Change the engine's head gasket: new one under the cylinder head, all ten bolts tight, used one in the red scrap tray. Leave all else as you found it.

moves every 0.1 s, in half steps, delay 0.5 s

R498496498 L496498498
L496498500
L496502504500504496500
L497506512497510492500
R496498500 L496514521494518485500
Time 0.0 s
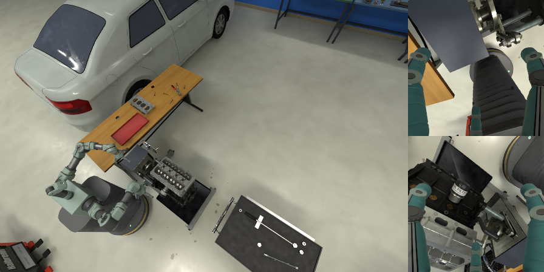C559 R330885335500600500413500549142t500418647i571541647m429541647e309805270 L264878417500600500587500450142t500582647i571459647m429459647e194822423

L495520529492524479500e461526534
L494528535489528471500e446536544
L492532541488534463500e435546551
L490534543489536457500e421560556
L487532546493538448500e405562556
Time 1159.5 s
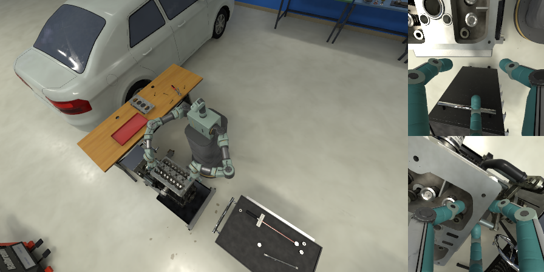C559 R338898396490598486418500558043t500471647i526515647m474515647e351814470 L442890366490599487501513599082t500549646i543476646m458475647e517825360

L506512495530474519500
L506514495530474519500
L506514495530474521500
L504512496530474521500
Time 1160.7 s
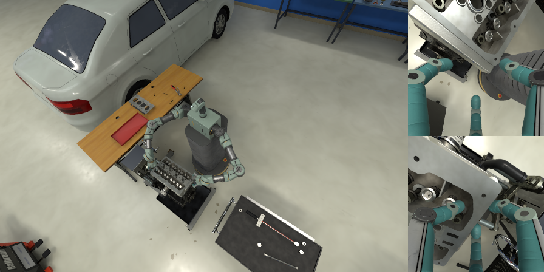C559 R338898396490598486418500558043t500471647i526515647m474515647e351814470 L444898363451583527457450575082t500549646i543476646m458475647e541840366

L500502502511490507500
L500498502
hold
hold
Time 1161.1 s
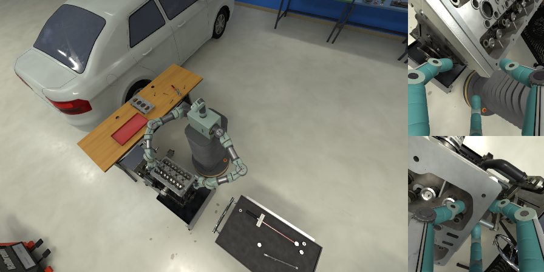C559 R338898396490598486418500558043t500471647i526515647m474515647e351814470 L444900362439572532453434559082t500549646i543476646m458475647e545842368

L485512512
L468528519
L455540527
L453540527
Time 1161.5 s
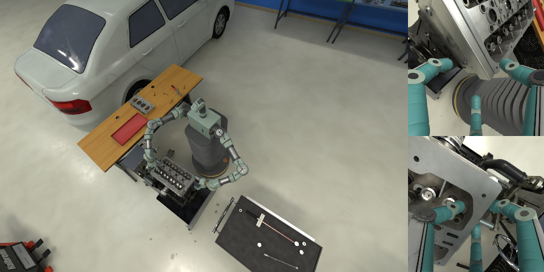C559 R338898396490598486418500558043t500471647i526515647m474515647e351814470 L444901362432566533452427548082t500549646i543476646m458475647e547844369

L464530522
L476520517
L483512512
L487510509
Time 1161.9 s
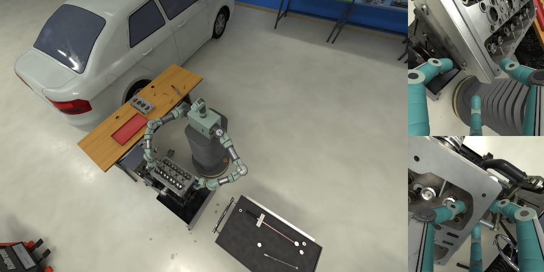C559 R338897396490598486418500558043t500471647i526515647m474515647e351814470 L441904363432566533453427549082t500549646i543476646m458475647e545846369

hold
hold
hold
hold
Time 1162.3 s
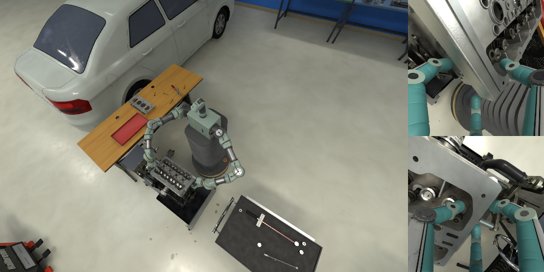C559 R338898396490598486418500558043t500471647i526515647m474515647e351814470 L435910367432566533453427548082t500549646i543476646m458475647e540849367

Lt500495500i495502500m504503500
hold
Lt500495500i496503500m504503500
Lt500495500i496503500m504502500
Lt500495500i496503500m504502500
Lt500495500i496502500m504502500
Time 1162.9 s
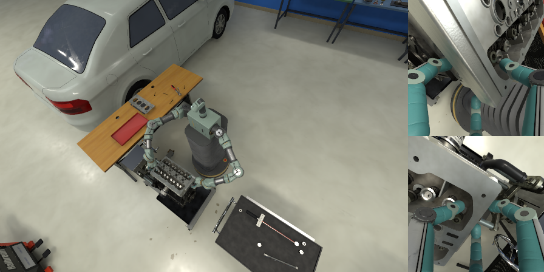C559 R338898396490598486418500558043t500471647i526515647m474515647e351814470 L433911367432566533453427549082t500549646i543476646m458475647e538850366

Lt500495500i496502500m504502500
Lt500495500i496502500m504502500
Lt500495500i496502500m504502500
Lt500495500i496502500m504503500
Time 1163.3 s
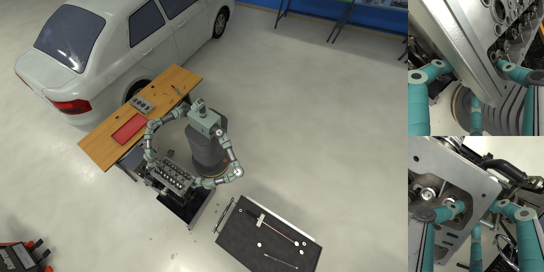C559 R338898396490598486418500558043t500471647i526515647m474515647e351814470 L433911367432566533453427549071t500543647i538478646m462478647e538850366

Lt500495500i496502500m505503500
Lt500495500i496502500m505503500
Lt500501500i496503500m501500500
Li496503500
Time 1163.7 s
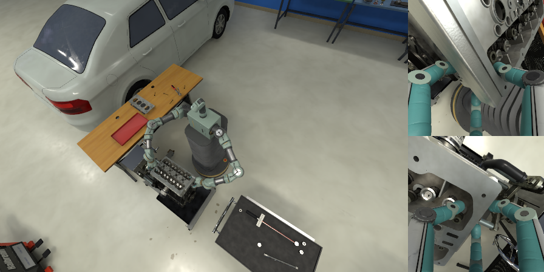C559 R338898396490598486418500558043t500471647i526515647m474515647e351814470 L433911367432566533453427549060t500537647i533481646m466481647e538850366

L498498502i496503500m500500499
Li496503500
Li496504500
Li496504500
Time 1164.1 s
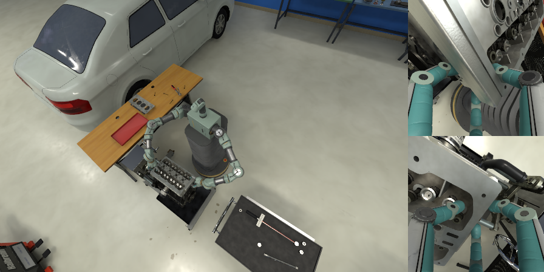C559 R338897396490598486418500558043t500471647i526515647m474515647e351814470 L433911367432566533452427549052t500532647i529482646m469482647e538850366

Li495504500
Li495505499
Li494505499
Lt500493498i491507496m507504498
Lt500479492i475516486m524514490
Lt500468485i462524473m536521479
Lt500466483i464525471m534521477
Lt500467483i477520480m522518483
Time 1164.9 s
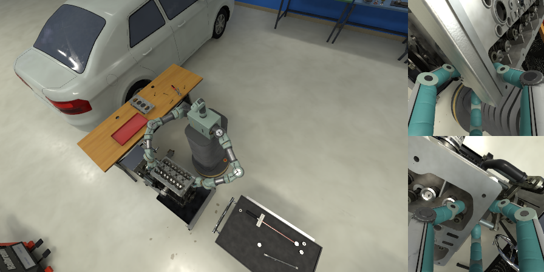C559 R338898396490598486418500558043t500471647i526515647m474515647e351814470 L434911367432566532452427549051t500535647i525484648m470482646e538850366

Lt500469485i481520483m518517486
hold
hold
hold
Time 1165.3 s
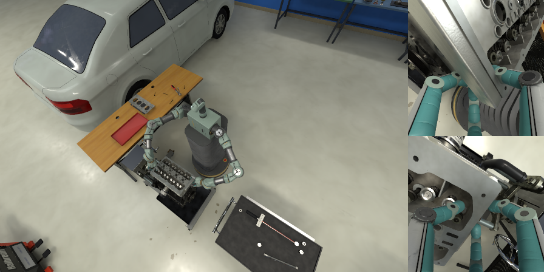C559 R338898396490598486418500558043t500471647i526515647m474515647e351814470 L433911367433566532452427549020t500528644i504489638m492489638e538850366

hold
hold
hold
L502496504
L504494504
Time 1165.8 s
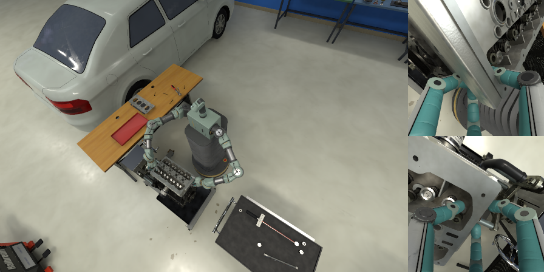C559 R338898396490598486418500558043t500471647i526515647m474515647e351814470 L433911367433567532451428549019t500526644i503489638m492489639e538850366

L505490506
L505488506
L505486506
L505484506i481522481
L505480506
L507478505
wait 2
L507478505i480523480m519520484
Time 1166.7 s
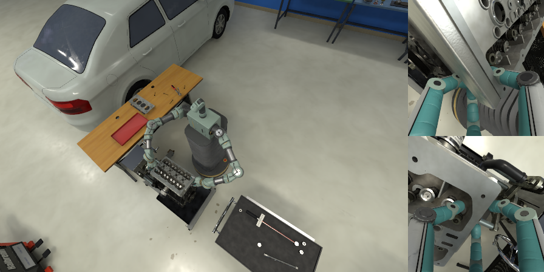C559 R338898395490598486418500558043t500471647i526515647m474515647e351814470 L433911367433567532451428550019t500525644i503488639m492487639e538849366

L507474505
L507472505
L507470505
hold
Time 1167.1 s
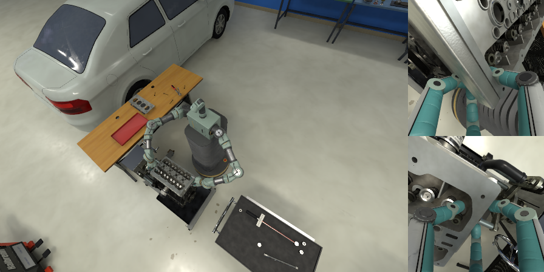C559 R338898395490599486418500558043t500471647i526515647m474515647e351813471 L433910367434568532451428549020t500524644i503487639m492486639e538849366

L509470505
hold
hold
L509468505
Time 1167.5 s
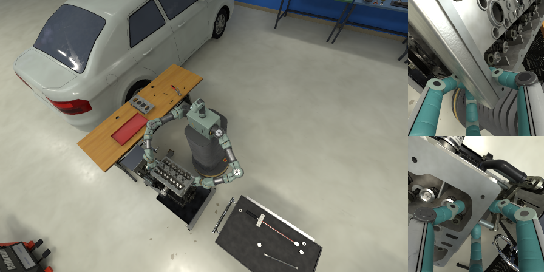C559 R338898395490599486418500558043t500471647i526515647m474515647e350813471 L433910368434568532451428549021t500523644i503485640m492485640e538849366

L509466505
L509462507
L509460507
hold
hold
Li480527478m519524482
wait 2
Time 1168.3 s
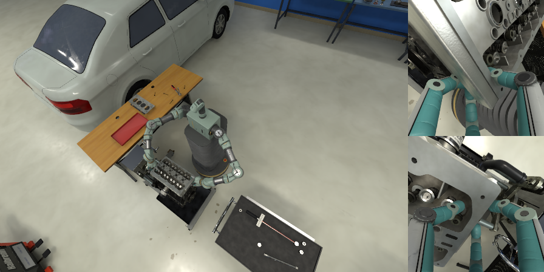C559 R338898395490599486418500558043t500471647i526515647m474515647e350813471 L433910368434568532451428549022t500522644i503484640m492483640e538848366

L511460505
L511458505
L511456505
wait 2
L511454505
hold
L513452505
L513450505
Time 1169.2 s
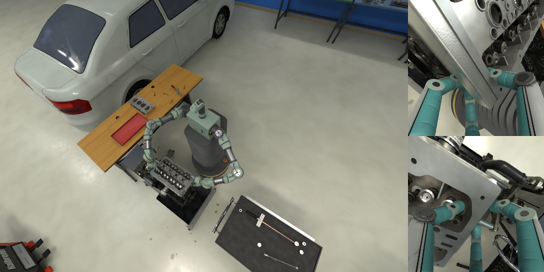C559 R338898395490599486418500558043t500471647i526515647m474515647e350813471 L433909368434568533451428549023t500521644i503483640m493482641e539848366

hold
L513450505
L513450505
hold
hold
L513450505
L513448505
hold
L513446505
L513446505
L513446505
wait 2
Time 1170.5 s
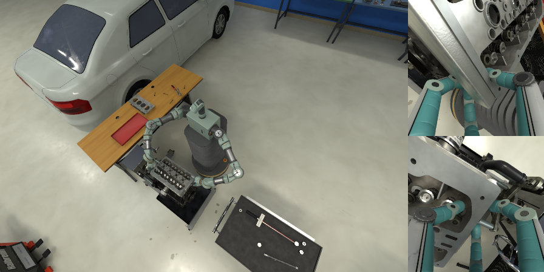C559 R338898395490599486418500558043t500471647i526515647m474515647e350812471 L433909368434567533451428549024t500520644i504481641m493481641e539848366

hold
L513452505
L513454505
L512456503
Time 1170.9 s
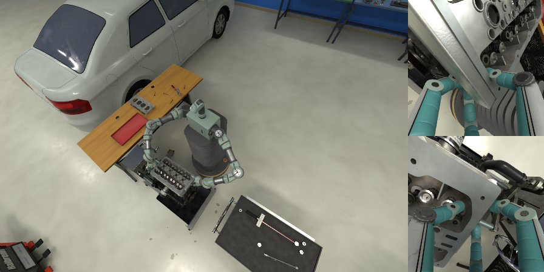C559 R338898395490599486418500558043t500471647i526515647m474515647e350812471 L433908368434567533451428549025t500520644i504481641m493480641e539848366

L512458503
L510460503
hold
L510462503
L510464503
L510470501
L508474501
L508478501
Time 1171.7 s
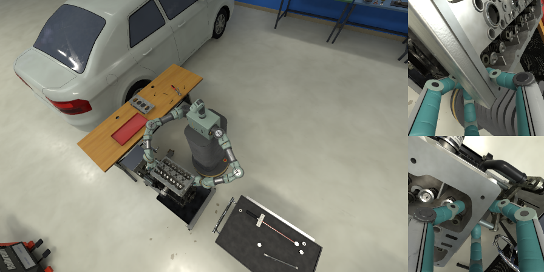C559 R338898395490599486418500558043t500471647i526515647m474515647e350813471 L433908368434567533451428549024t500520644i504481641m493481641e539848366

L506484501
L506490501
L504496500
L504502500
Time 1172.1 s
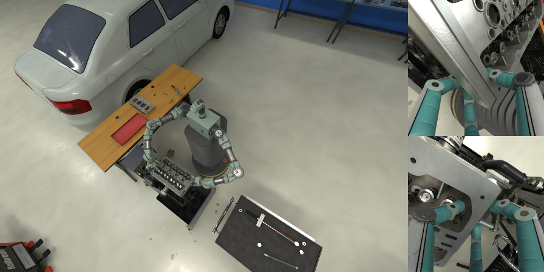C559 R338898395490599486418500558043t500471647i526515647m474515647e350813471 L433909368434567533451428549024t500520644i504481641m493481641e539849366

L504506500
L502506500i480525479m518522482
hold
hold
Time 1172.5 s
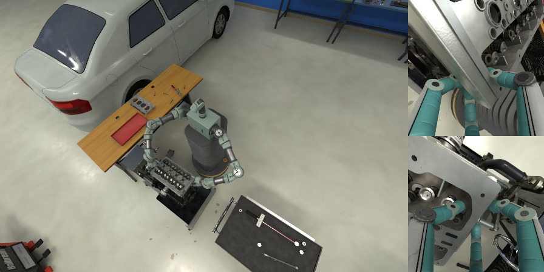C559 R338898396490598486418500558043t500471647i526515647m474515647e351813471 L433910368433567533451428549023t500522644i504483640m493483641e538849366

hold
R503468506t500492500i507504500m493504500 Lt500475487i481518483m517514486
R505444510500496500500t500488500i510506500m490506500 Lt500492496i498507497m501504499
R507438509502484500500 Lt500512502i522493506m480492506
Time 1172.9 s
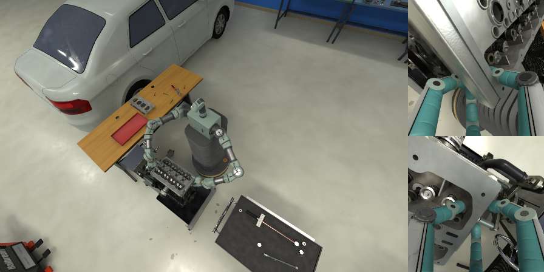C559 R338897396490598486418500558043t500471647i526515647m474515647e351814470 L433910367433567532451428549021t500525644i503486640m493486640e538850366

R509460507504470502500 Lt500520502i533486507m471487507
R506478503504458502500 Lt500520502i536485506m470487506
R504484502504454502500 Lt500512501i525494502m480496502
R504486502506454501500 Lt500503500i510501500m492501500
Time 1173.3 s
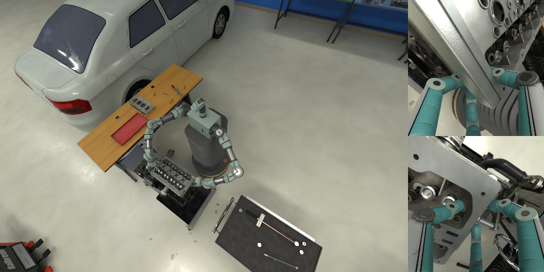C559 R338896396490598486418500557050t500467647i529517647m471517647e351814470 L433911367433567532451428550020t500525644i503487639m492486639e538850366

R506486501506454501500 Lt500499500i502503500
R508486499504454502500 L503496506500496500500i498502500
R506484501504454502500 L505498508500490500500m501501500
R504484502504454502500e503510490 L505498510500486500500
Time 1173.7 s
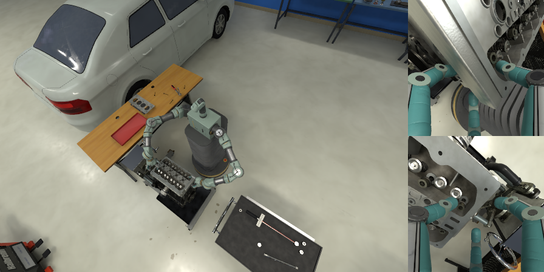C559 R340889396492599486409498542066t500459647i535521647m465521647e350810473 L433911367432566533452427549071t500545646i535474646m465475646e538850366

R504484502504454502500e505508487 L505498512500486500500
R506486501504454502500 L505496510500486502500
R506486501504454502500 L507496509500486502500
R506486501506454501500 L505498510500486502500
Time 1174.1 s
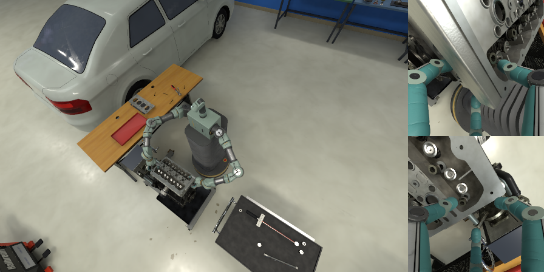C559 R341887396495599487401497515066t500459647i536521647m464521647e350811473 L433911367432566532452427548076t500546646i540477646m460477646e538851367

R506486499506454501500 L505498510500486500500
R506486499504454502500 L503496508
R506486501504454502500
R504484502504454502500
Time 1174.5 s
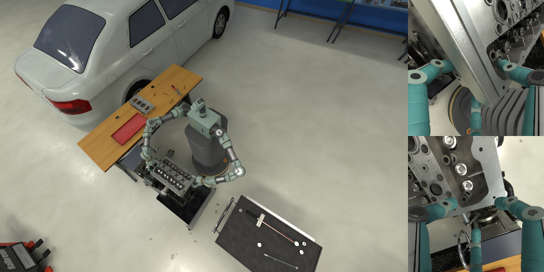C559 R342885396497599489401496487066t500459647i536521647m464521647e350812472 L434911368429565526448426544075t500545646i539477646m461477646e541849367

R504484502504456502500
R506486501504456502500
R506488501504458502500
R504490504504468502500
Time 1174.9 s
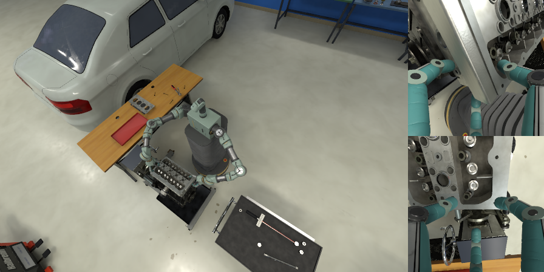C559 R343883395499600492408496460066t500459647i536521647m464521647e350814470 L435911369427565521446426539075t500545646i539477646m461477646e543848368

R502494504
hold
hold
hold
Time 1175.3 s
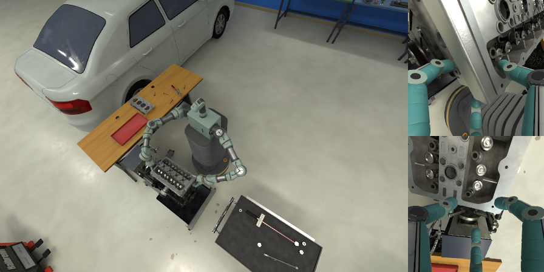C559 R343880395500600494422496437066t500459647i536521647m464521647e351815469 L435911369427565521445426539075t500545646i539477646m461477646e543848368

R499496506 L498498504
R499496508500502500500 L496498504 B500500502
R497496510 L495498507 B501499504
R495498515500504500500 L493496507500502500500 B501499506
R492498517 L491496507500504500500 B501499507
R490498521500504500500 L487496507 B501499508
R492496523500504500500 L487496509500504500500 B502498509
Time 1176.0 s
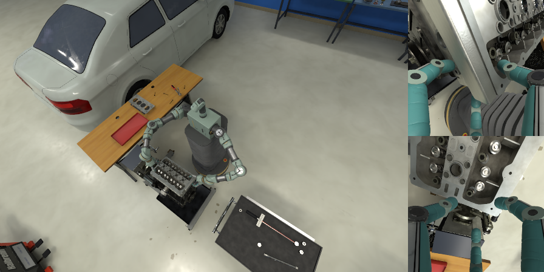C559 R344880395500600496430497429066t500459647i536521647m464521647e352815468 L435911369427565521446426540075t500545646i539477646m461477646e543848368

R491498527500506500500 L485496510500504500500 B503498511
R487498532500506500500 L481498510500506500500 B503498513
R485498532498506500500 L479498510500506500500 B503498514
R486496536500506500500 L479498512500508500500 B503497515
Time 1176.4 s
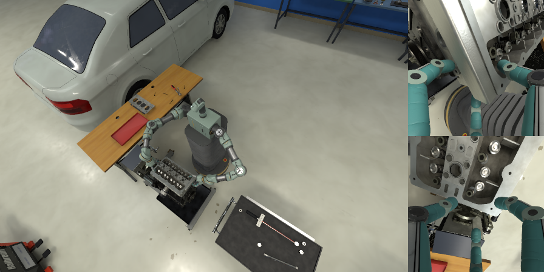C559 R344880395500600496429497429066t500459647i536521647m464521647e351815468 L435911369427565521445426539075t500545646i539477646m461477646e543849369

R486496540500508500500 L478496516500508500500 B503497517
R482498542500508500500 L476496517498508500500 B503497518
R482498544500508500500 L473496515498508500500 B503497519
R480498544500508500500e481492534 L473498515500510500500 B504497520
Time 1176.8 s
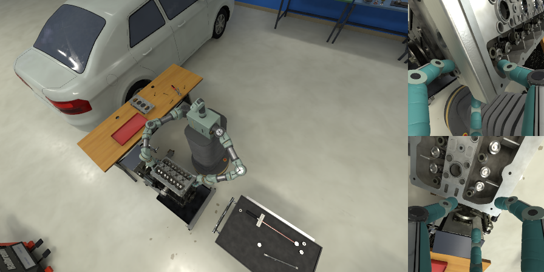C559 R344880395500600496429497429066t500459647i536521647m464521647e348814468 L435911369427565521445426539075t500545646i539477646m461477646e544849370

R481498548500510500500 L469498515500510500500 B504497521
R479498548500510500500 L470498517500510500500 B504497522
R479498552500512500500 L468498517500510500500 B504496523
R478496555500510500500 L468496519500510500500 B505496524
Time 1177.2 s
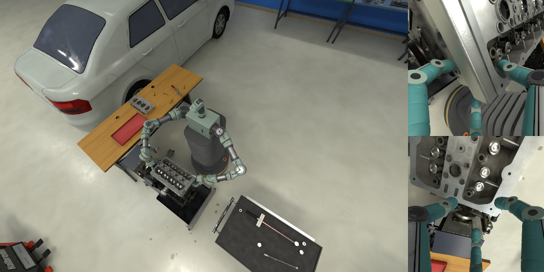C559 R344880395500600496430497429066t500459647i536521647m464521647e342813468 L435911369427565521445426539075t500545646i539477646m461477646e544851372

R476496557500512500500 L466496520500512500500 B505496524
R476498555500512498500 L464496520500512500500 B505496525
R476498557500512498500 L464498518500512500500 B505495526
R476498557500512500500 L464496520500512500500 B505495526
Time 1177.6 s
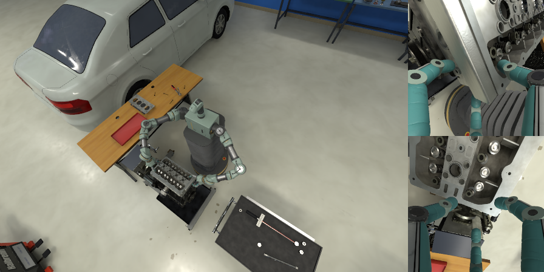C559 R344880395500600496430497429066t500459647i536521647m464521647e339811468 L435911369427565521446426539075t500545646i539477646m461477646e544852373

R474498559500512500500 L464496520498512500500 B505496526
R476498561500512500500 L462496522498512500500 B505496527
R476496561500512500500 L464498518500512500500 B505496528
R476496559502512500500 L462498518500512500500 B505496527
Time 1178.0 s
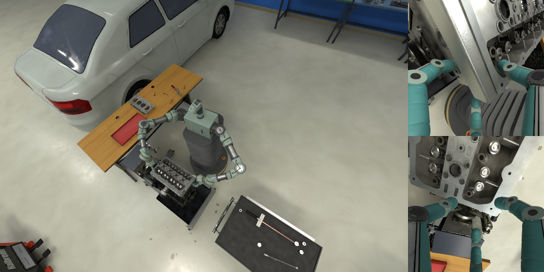C559 R344880395500600495430496429066t500459647i536521647m464521647e334810467 L435911369427565521446426539075t500545646i539477646m461477646e544853375

R474498559502512500500 L462496520500512500500 B505496527
R476498559502512500500 L462496520500512500500 B505495527
R476498561500512500500 L464498520500512500500 B505495527
R476496561500512500500 L464498520500512500500 B505496527
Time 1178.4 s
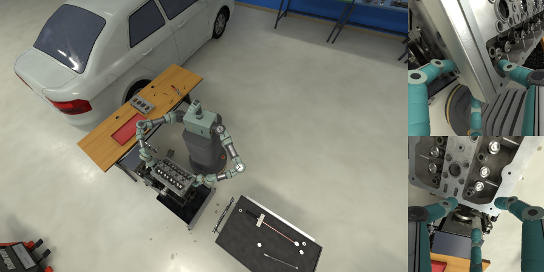C559 R344880395500600495430497429066t500459647i536521647m464521647e328810466 L435911369427565521445426539075t500545646i539477646m461477646e543854378

R476498559500512500500 L464496520500512500500 B505496526
R478496557500512500500 L466496520500512500500 B505496526
R478498557500512500500 L468498517500512500500 B505496525
R476498555500512500500 L466498518500512500500 B505496525
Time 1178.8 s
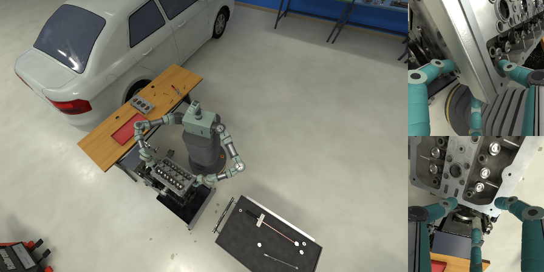C559 R344880395500600496430497429066t500459647i536521647m464521647e322810464 L435911369427565521445426539075t500545646i539477646m461477646e543856381

R477498553500512500500 L468498517500510500500 B504496524
R479496550500510500500 L468498517500510500500 B504496524
R481496550500510500500 L470498517500510500500 B504496523
R483496550502510500500 L472496517498510502500 B504496521
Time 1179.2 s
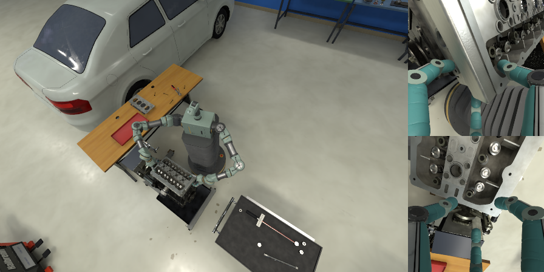C559 R344880395500600495430497429066t500459647i536521647m464521647e319810463 L435911370427565521445426539075t500545646i539477646m461477646e542856383

R483498546502510500500 L473496515498510500500 B504497520
R482498544502510500500 L475498515500508500500 B504497519
R484496540500508502500 L477498512500508500500 B504497519
R486496538500508502500 L477498512500508500500 B503497517
